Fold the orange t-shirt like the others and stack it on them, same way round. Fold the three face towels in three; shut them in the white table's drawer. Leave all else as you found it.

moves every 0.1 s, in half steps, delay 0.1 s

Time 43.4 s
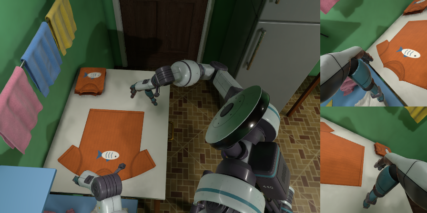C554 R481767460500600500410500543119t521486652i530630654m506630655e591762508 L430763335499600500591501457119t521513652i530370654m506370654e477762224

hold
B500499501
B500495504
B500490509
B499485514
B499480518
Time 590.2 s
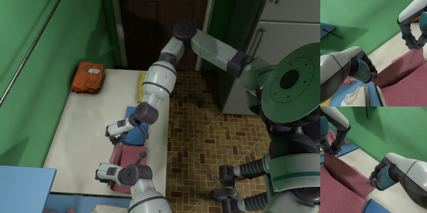C554 R450765392477597497403476495000t520546654i531562655m505564654e536684496 L445762346477597507595524478000t520451653i528437655m505437654e524707228

R543510499501500512500 L544508493501500510500e522514480
R541512499501500512500 L542510493501500512500e522516482
R541516497503500512500 L540514494499500513500
R541518499503500512500 L540516494499500513500
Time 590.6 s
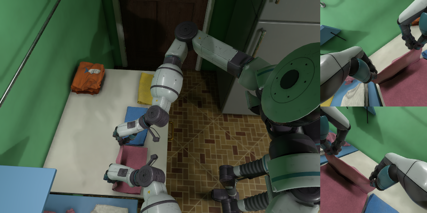C554 R459767391468595498405468495000t520546654i531562655m505564654e538689499 L453764346469595508592532478000t520451653i528437655m505437654e528710224

R539522500503500512500e511528510 L540520494499500513500
R537522498502500514500e508526506 L538522496502500514500
R535526499502500514500 L536524495502500514500
R535528499502500514500 L533528493500500515500
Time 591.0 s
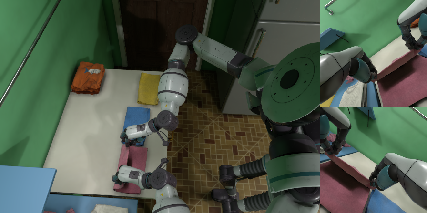C554 R466771391459591498409459494000t520546654i531562655m505564654e540695500 L461768345460591509589541479000t520451653i528437655m505437654e533716222

R533532499502500514500 L531530494500500515500
R529534499502500514500 L530534494500500515500e518528497
R527536499504500514500 L528536495500500515500e516526498
R525536500503500512500 L526536495501500512500
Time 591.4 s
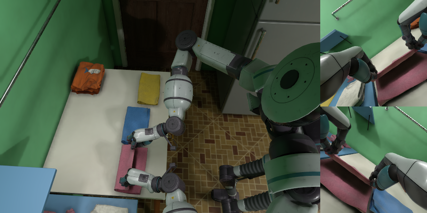C554 R472777390450587499413450494000t520547654i531562655m505564655e542704500 L466774344451587509584550479000t520451653i528437655m505437654e536722221

R523538500501500512500e503532495 L522536496501500512500
R519534501501500512500 L517532495501498510500
R515528500502500508500 L514528496500498508500
R509522502502500506500 L510522497500500506500
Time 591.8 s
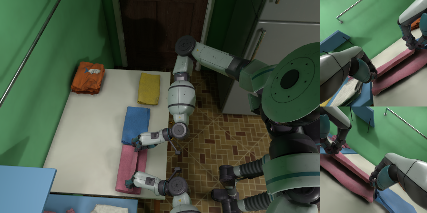C554 R476783390444583500417444493000t520547654i531562655m505564655e542710499 L470780344445583510581556480000t520450653i528437655m505437654e540727221

R503512503 L505512497
L501504498
hold
hold
R501500502501500498500i498482492 L499500498499500498500m502507497
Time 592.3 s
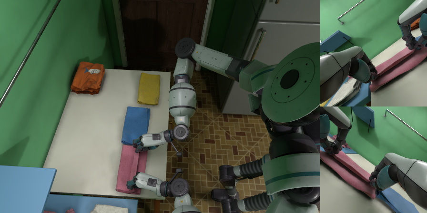C554 R476785390443582500418443493000t520547654i531562655m505564655e542712498 L471782344444582510580557480000t520450653i528437655m505437654e540728221

R500498500500500494500t504520492i498490495m501497497 L501498498499500496500t504482493i501509496m501501498
R500494500500500492500t503502497i500506499m501508499 L502494499498500492500t502501498i501495499m500491500
R500492500499500490500t503490500i503515501m500515500 L502492499497500490500t501513500i501485500m500484500
R498490501499500488500t502487501i501517501m500515501 L498490501499500488500t499519502i500484501m500485501
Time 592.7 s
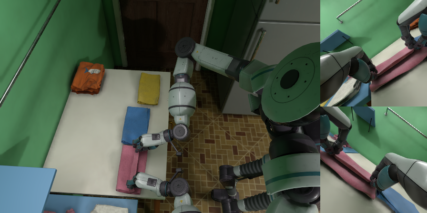C554 R477784389446584500416446493001t519547652i529567655m506569653e542710499 L471781344447584509582554479000t522449652i529435654m506431654e540727220

R498488501498500486500t501487501i501514500m500510501e495472503 L498488501498500486500t500514502i500487501
R498484501498500486500t500495500i500505499m500503500 L496486501498500486500
R498482501498500486500i500500499 L496482501499500488500t500501500m500499500e487474497
R496480499498500486500t500501500 L496480501499500488500m500501500e485470500
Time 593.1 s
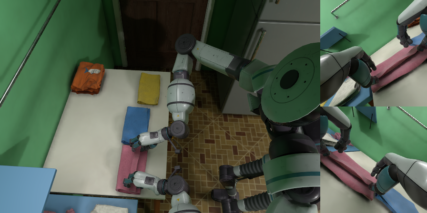C554 R476782389454589499411454494026t521535653i530582655m506581654e542704500 L471779344455589508586546479026t521465654i529420655m506419655e537723220

R494480500499500488500 L496480501499500488500m500501500
R496482499499500490500 L496484501499500490500
R498488501 L498486501500500492500t500499500
R498492501 L498492501
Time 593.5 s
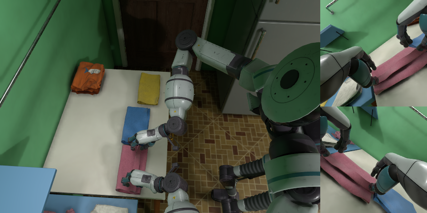C554 R476779389461592498408461494025t521535653i530581654m506581654e541701500 L470776344461592508589540478026t521465654i529419655m506420655e536719220

R500498500499500498500
R500500500 L500500500
hold
hold
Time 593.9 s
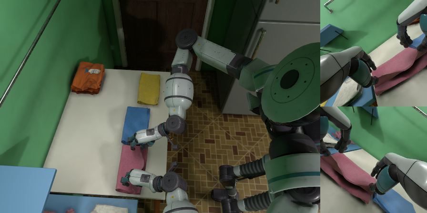C554 R476778389463593498407463494025t521535653i530581654m506581654e541700501 L470775344463593508590538478025t521464654i529419655m506420655e535719220

hold
hold
R508500498499500498500 L508502500499502498500
R516502498501500496500 L516502500501502496500
R526502497500502494500 L527500499500500494500
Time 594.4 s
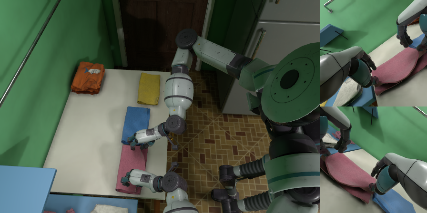C554 R477778389463593498407463494025t521535653i530581654m506581654e542700501 L471775344464593508590537478025t521464654i529419655m506420655e536718220

R532502496500502492500e501498504 L532500498500500492500
R538500494498500492500e501492502 L538500496499500490500
R540496495498500492500 L540498495498500492500
R545492496500500494500 L541492497498500494500
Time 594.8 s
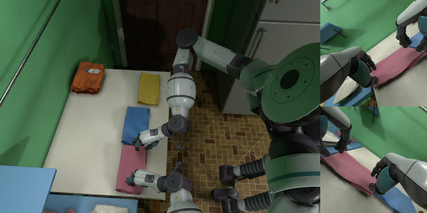C554 R483778389468595498406468495025t521535653i530581654m506581654e542699501 L478775344469595508592532478025t521464654i529419655m506420655e537718219

R543488497500500494500 L543486499500500494500e502488493
R538482496 L538480496
R534476497e503488505 L534474497
R530470496501500502500e501486502 L532470498498500501500
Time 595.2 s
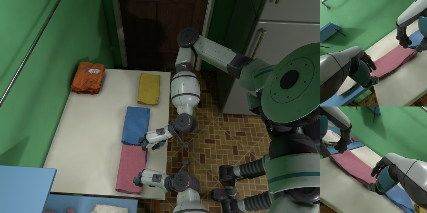C554 R493775388471596497404471495025t521535653i530581654m506581654e543698503 L487772343472596508593529478025t521464654i529419655m506420655e538716217

R528466497501500504500e501488502 L526468497499500502500
R522466496502500506500e498490501 L516476498499500502500
R510476497 L506488500501500502500
R502490499
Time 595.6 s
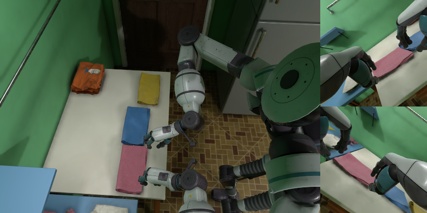C554 R498768387468595497405468495025t521535653i530581654m506581654e543696503 L492766342470595508593531478025t521464654i529419655m506420655e539715216

L498502501
R500500500
hold
hold
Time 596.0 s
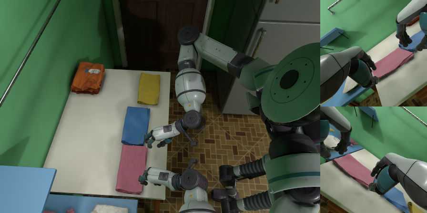C554 R498767387468595498405468495025t521535653i530581654m506581654e543696503 L492766343470595508592531478025t521464654i529419655m506420655e539715216

B499498500
B497494500
B494489500
B492484500
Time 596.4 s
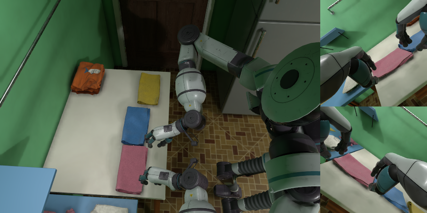C554 R498767388468595498405468495025t521535653i530581654m506581654e544696504 L492767344470595508593531478025t521464654i529419655m506420655e539715217

B490480500
B488477500
B486474500
B485471500
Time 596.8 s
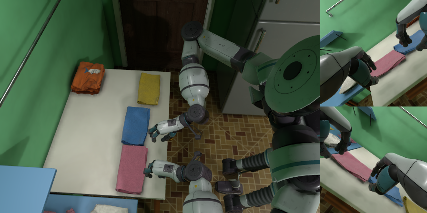C554 R505767398468595498405468495025t521535653i530581654m506581654e550696514 L499766354470595508593531478025t521464654i529419655m506420655e546715227

B483467500
B482465499
B481463499
B480462500
